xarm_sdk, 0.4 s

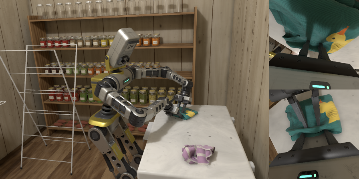R 439 88 866, 28 65 -71, 92 -40 0, 65. L 455 126 875, -18 -42 -89, 92 -40 0, 31. Base. Camera 724 -1401 1535, -35 89 -30, 93 36 -4
right.set_servo_cartesian([439.1, 87.9, 865.6, -179.9, -44.9, 66.5])
right.set_gripper_position(502)
left.set_servo_cartesian([455.0, 125.7, 874.7, 179.9, 27.4, 66.6])
left.set_gripper_position(240)
base.move(0.0, 0.0, 0.0)

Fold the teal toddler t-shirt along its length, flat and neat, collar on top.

right.set_servo_cartesian([439.6, 88.4, 864.7, -179.7, -44.9, 66.5])
left.set_servo_cartesian([447.2, 108.4, 890.4, 180.4, 27.0, 66.8])
base.move(0.0, 0.1, 0.0)
